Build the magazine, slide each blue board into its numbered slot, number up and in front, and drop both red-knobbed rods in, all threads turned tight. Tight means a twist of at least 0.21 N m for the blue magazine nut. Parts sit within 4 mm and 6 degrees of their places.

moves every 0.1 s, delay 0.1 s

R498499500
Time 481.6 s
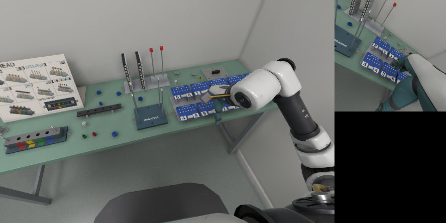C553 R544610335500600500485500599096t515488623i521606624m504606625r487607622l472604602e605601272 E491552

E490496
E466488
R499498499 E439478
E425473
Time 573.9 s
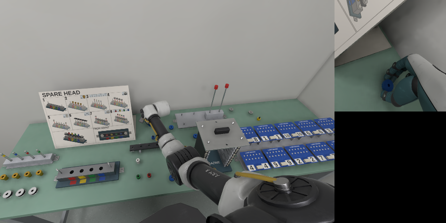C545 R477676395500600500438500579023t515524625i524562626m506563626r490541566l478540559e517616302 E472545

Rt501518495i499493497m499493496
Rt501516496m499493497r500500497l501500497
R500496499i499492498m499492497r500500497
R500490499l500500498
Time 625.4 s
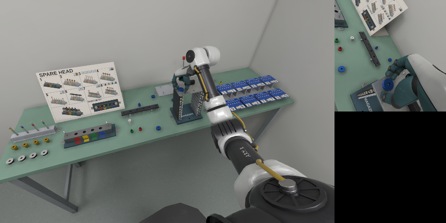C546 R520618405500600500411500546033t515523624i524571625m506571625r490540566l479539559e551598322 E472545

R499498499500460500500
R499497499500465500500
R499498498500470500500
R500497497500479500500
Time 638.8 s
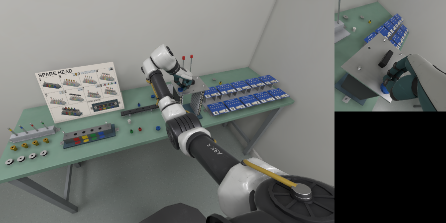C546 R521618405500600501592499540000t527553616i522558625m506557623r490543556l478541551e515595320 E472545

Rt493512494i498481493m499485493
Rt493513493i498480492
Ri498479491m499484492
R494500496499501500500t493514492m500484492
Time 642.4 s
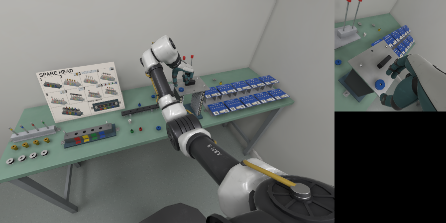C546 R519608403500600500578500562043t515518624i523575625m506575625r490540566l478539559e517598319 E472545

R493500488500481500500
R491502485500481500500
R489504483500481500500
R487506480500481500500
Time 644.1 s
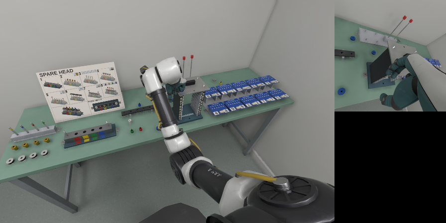C545 R509615387500600500528499596043t515518624i523575625m506575625r490540566l478539559e519616305 E472545

B531495500
B536494500
B535494500
B529495500
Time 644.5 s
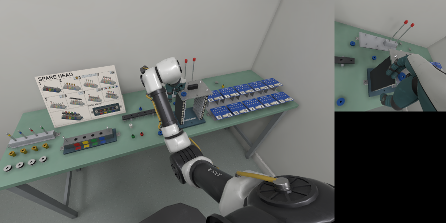C546 R509615387500600500528500596043t515518624i523575625m506575625r490540566l478539559e519616305 E472545

B518497500
hold
hold
hold
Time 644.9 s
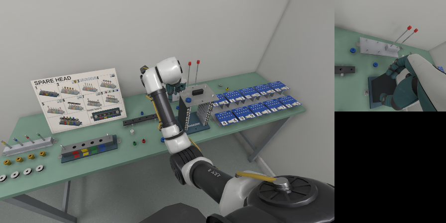C546 R510615385500600500528500596043t515518624i523575625m506575625r490540566l478539559e520616301 E472545

hold
hold
hold
hold
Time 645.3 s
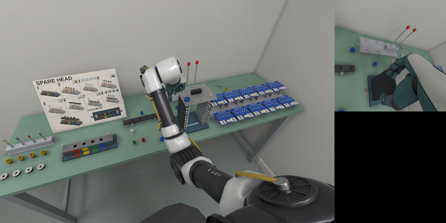C545 R509615387500600500528500596043t515518624i523575625m506575625r490540566l478539559e519616304 E472545

hold
hold
hold
hold
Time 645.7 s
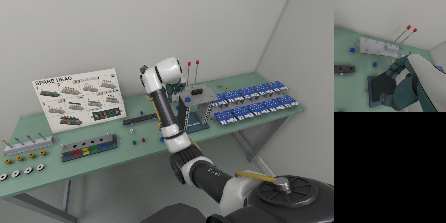C546 R509615387500600500528500596043t515518624i523575625m506575625r490540566l478539559e519616303 E472545

R498503497500497500500
R497509495500493500500
R495518490500487500500
R493525487500483500500
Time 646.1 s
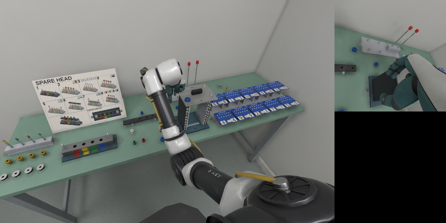C546 R508618386500600500522500598043t515518624i523575625m506575625r490540566l478539559e521619300 E472545

R491530484500480500500
R491531485500479500500
R491531485500479500500
R491532484500479500500
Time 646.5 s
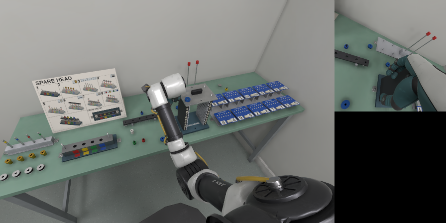C545 R505630380501600500494500600043t515518624i523575625m506575625r490540566l478539559e527626292 E472545

R490532484500480501500
R490532485500480501500
R491532486500479500500
R491532487501479500500
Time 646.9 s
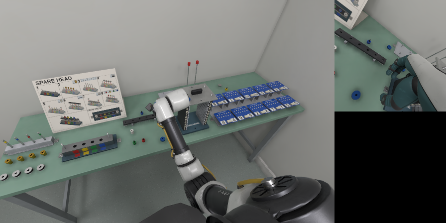C545 R501644375500600500466500594043t515518624i523575625m506575625r490540566l478539559e533630284 E472545

R492532488500479500500
R493531489500479501500
R494530490500480500500
R495529491500481500500
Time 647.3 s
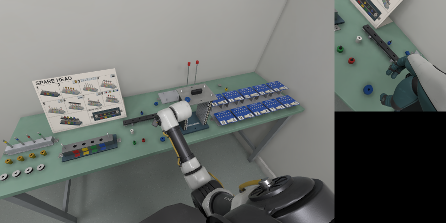C545 R498657371500600500440500580043t515518624i523575625m506575625r490540566l478539559e539632280 E472545

R496523493500484500500
R497515496500489501500
R498506498500494501500
hold
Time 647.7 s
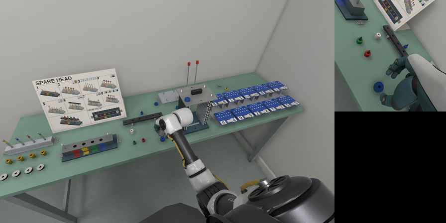C545 R497666368500600500426500567043t515518624i523575625m506575625r490540566l478539559e541632280 E472545

hold
hold
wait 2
R499498500
hold
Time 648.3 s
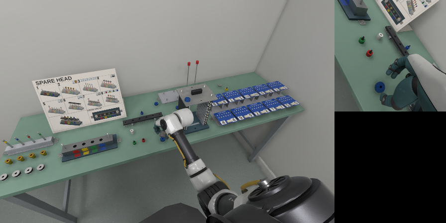C545 R497666368500600500425500566043t515518624i523575625m506575625r490540566l478539559e541632280 E472545

hold
hold
R499504499
R499510499
R500517499
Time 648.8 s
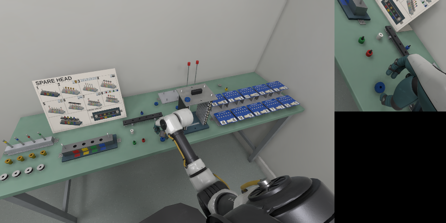C545 R497668369500600500425500566043t515518624i523575625m506575625r490540566l478539559e541632280 E472545

R500520499
R500519499
R499514498
R499507498
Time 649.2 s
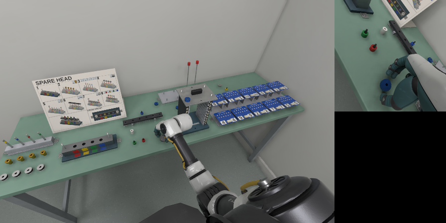C545 R497676369500600500425500566043t515518624i523575625m506575625r490540566l478539559e541633279 E472545

R499502499
hold
hold
R500499499t500505500i500495500m500495500
hold
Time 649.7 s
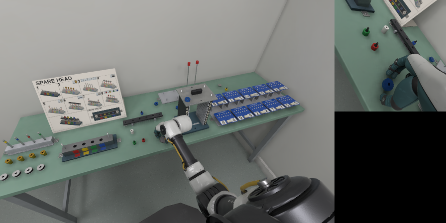C545 R497676369500600500425500566041t515518624i523575626m506574625r490540566l478539559e541633279 E472545

Ri500495500m500495500
Rt500504500i500495500m500495500
Rt500504500i500495500m500495500
Rt500504500i500495500m500495500
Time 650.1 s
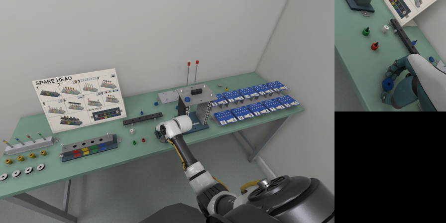C545 R497676369500600500425500566030t515523624i523568626m506567625r490540566l478539559e541633279 E472545

Rt500505500i500494500m500495500
Rt500505500i500494500m500495500
Rt500505500i500494500m500495500
Rt500503499i500498499m500499499
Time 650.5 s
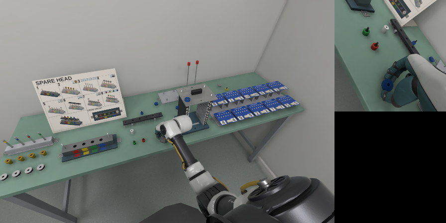C545 R497676369500600500425500566023t515525625i524563626m506563626r490540566l478539559e541633279 E472545

Rt501508498i500497498m500498498r500500499
Rt501514497i499495498m500496498r500500497l501500497
Rt501517496i499493498m500494498
R499494499r500500497
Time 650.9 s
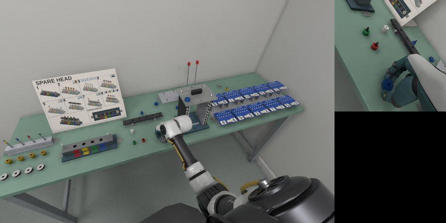C545 R497676369500600500425500566021t515527624i524563625m506563625r490540564l479539557e541633279 E472545

R499487500i499491497m499493497r500500497l501501498
R499474501l501501498
R500463502500499500500t502514496r500500497l500500498
R500454506500496500500i498492498r500500497l500500498
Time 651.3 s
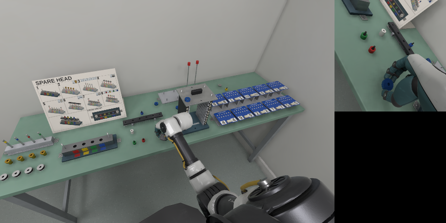C545 R497668369500600500425500566020t515527624i525562625m506562625r490540561l479540555e541632280 E472545

R501449512500492500500
R504446517500489499500t502515496r500501497l500501498
R506447519500488500500
R507449520500488500500
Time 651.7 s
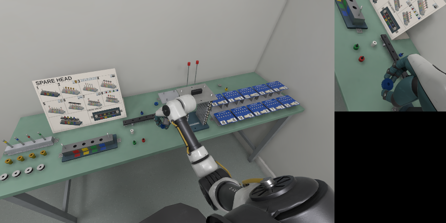C545 R498648375500600500417500556020t515527624i524563626m506562625r490541558l479541552e544626293 E472545

R509449521500488500500t501514496i498491497r500501499l500501499
R511450523500487500500
R513451524500486500500
R516453525500486500500m500494498r499501499
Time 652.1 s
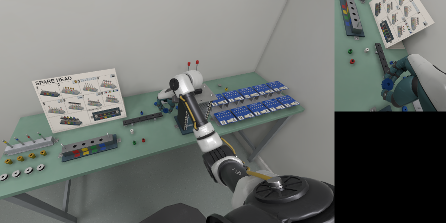C546 R503629384500600500408500540020t515527624i523563625m506562625r490542557l478542551e547615309 E472545

R519454527500485500500
R522458528500484500500
R525463528500484500500
R528473527500484500500
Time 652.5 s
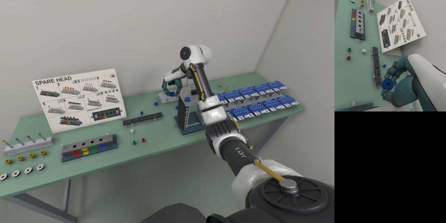C546 R511613396500600500402500520020t515527624i523563625m506562625r490542556l478542551e547597323 E472545

R529483524501486500500
R522497515501489500500
R515506508501493500500
R507512502
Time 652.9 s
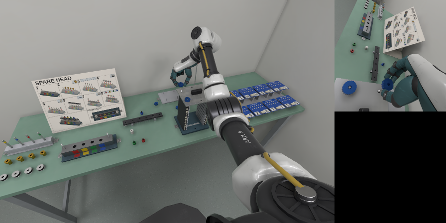C546 R520611403500600500400500503020t515527624i523563625m506562625r490542556l478542551e546584329 E472545

R502511500
R500507498t500515496r500501499
hold
hold
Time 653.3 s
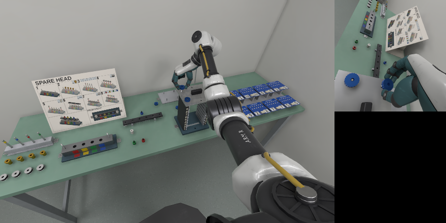C546 R521614404500600500400500503020t514527624i523563625m506562625r490543556l478542551e546585329 E472545

hold
hold
R499498497
hold
R500498497
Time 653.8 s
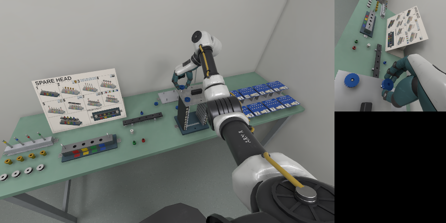C546 R521614404500600501400500503020t514527624i523563625m506562625r490543556l478542551e546585329 E472545

hold
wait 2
R499501498
R498503499499500500500
R498505499
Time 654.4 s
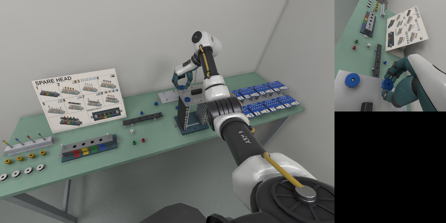C546 R521616404500600500400500503020t514527624i523563625m506562625r490543556l478542551e546585329 E472545

R499505499
R500505498
R500504497
hold
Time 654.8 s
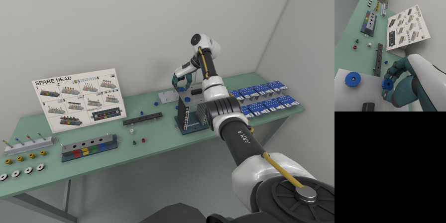C546 R521618404500600500400500503020t514527624i523563625m506562625r490543556l478542551e546586329 E472545

hold
R500498498500501499500
R501497498500505499500
R501497498500514500500
R501498498500525500500
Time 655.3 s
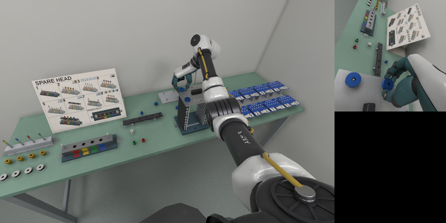C546 R521618404501600499400501507020t513527624i524563625m506562625r490543556l478542551e547589327 E472545

R501498498500538500500
R501498498501548500500
R501498498501554500500t503514497i499490497m501493498
R500498498500555500500
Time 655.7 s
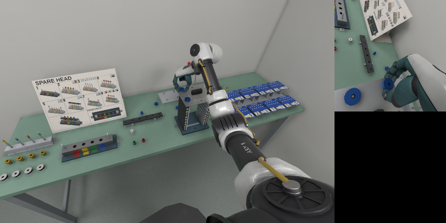C546 R521618404500600500418500558020t513528624i524563625m506563625r490543556l478542551e553602318 E472545

R500498498500556500500
R500498498500556500500
R500498498500555499500
R499498498500555499500
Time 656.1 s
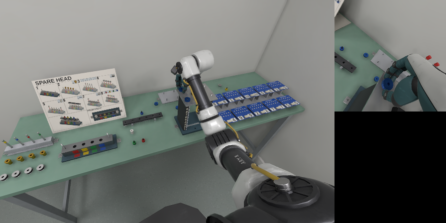C546 R521618404499600500480500598020t514528624i525563626m507563626r490543556l478542551e542610313 E472545

R499498497500555499500t504514496i497489497m499493497
R499498498500555499500
R499498498499556499500
R499498498499556499500
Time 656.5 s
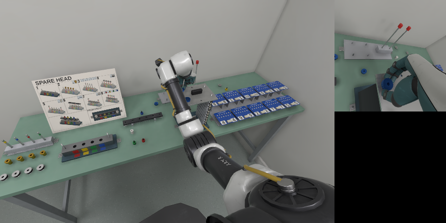C546 R522618404499600500552500586020t515527624i524563626m506562625r490543556l478542551e524606315 E472545

R498498498500554499500
R498498498500551499500
R499497498500543500500
R499497498500536500500
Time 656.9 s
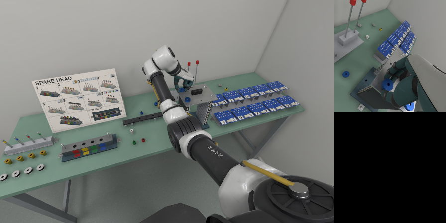C546 R522618404500600500595500530020t515527624i524562626m506562625r490543556l478542551e515592322 E472545

R499497499500523500500
hold
hold
hold
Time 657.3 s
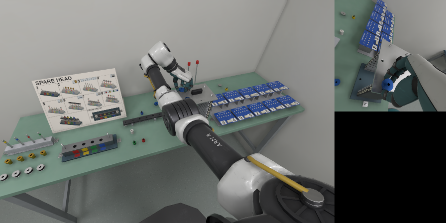C546 R522618404500600500600500504020t515527624i523562626m506562625r490543556l478542551e513584325 E472545

R498498499500496500500t502509498i499494498m500497499
R499498499500491500500t500502500i500499500m500499500
R499498498500482500500t500498500i500502500m500502500
R499498499500472500500t500496500i500503500m500504500
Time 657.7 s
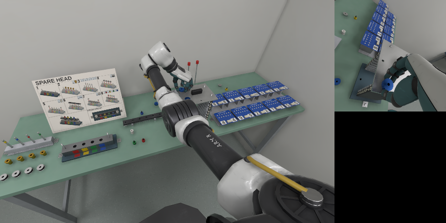C546 R522618404500600500599500511022t515526625i524563626m506563625r490543556l478542551e514588323 E472545

R499498499500461500500t500494500i500508500m500508500r500499501l500499501
R499498498500453500500t500496500i500508500m500508500r500499502l500500503
R500498497501447500500t500499500i500505500m500505500r500498506l501498505
R500498498501444500500t500502500m500501500r500499504l500499503
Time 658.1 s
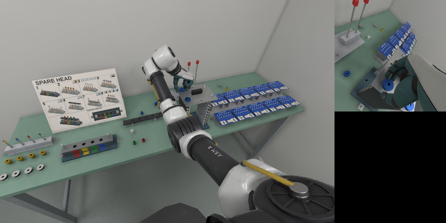C546 R522618404500600499579501562035t515521624i524571626m506571626r490542557l478541553e521604316 E472545

R501498499500443500500r500499506l501497504
R500498499500442500500r500499505
R499498499500442500500i500499500l501499503
R499497498500442501500r500500502
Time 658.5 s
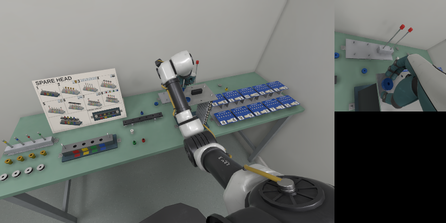C546 R522618404500600500511500599033t515523625i524572626m506571625r490540564l479538558e538611313 E472545

R499497498500442501500r500500501
R500498498500442501500l500501501
R500498499500444501500
R500497499500445501500
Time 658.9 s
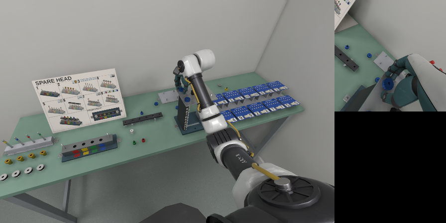C546 R521618404501600500437501578033t515523625i524571626m506571625r490540566l479539559e552604318 E472545

R500497499500449501500
R499497499500454501500
R500498499500458500500
R499498498500465500500
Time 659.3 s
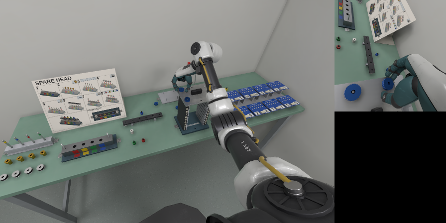C546 R521618404500600500402500521033t515523625i524571626m506571625r490540566l478539559e548590327 E472545

R499497497500472500500
R500497497500478500500
R500497497501486500500
hold
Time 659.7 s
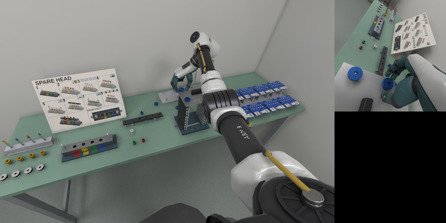C546 R521618404500600499401500484033t515523625i524571626m506571625r490540566l478539559e541575333 E472545

hold
hold
R500498498500501499500t500505500i500493500m500495500
hold
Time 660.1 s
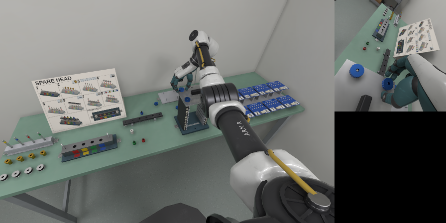C546 R521618404500600500402500482031t515524625i524570626m506570626r490540566l478539559e540575333 E472545

R499498497500502500500t500505500i500493500m500495500
Rt500505500i500498499m500494500
Rt501500500
R500498498500503500500t501502499i500496499m500499499
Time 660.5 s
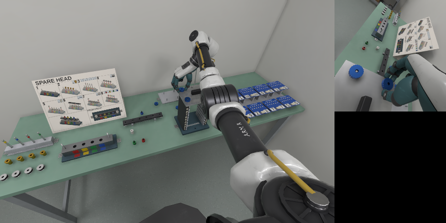C546 R521618404500600500401500484023t514527625i524566626m506565626r490540566l478539559e541576332 E472545

R500499498500511500500t501507498i499492499m500497498r500500499l500500499
R500499497500520500500t501512497i499491498m500496497r500500497l501500497
R501498497500528500500
R500498497500535500500t502513497i498492498m500495499r500500497
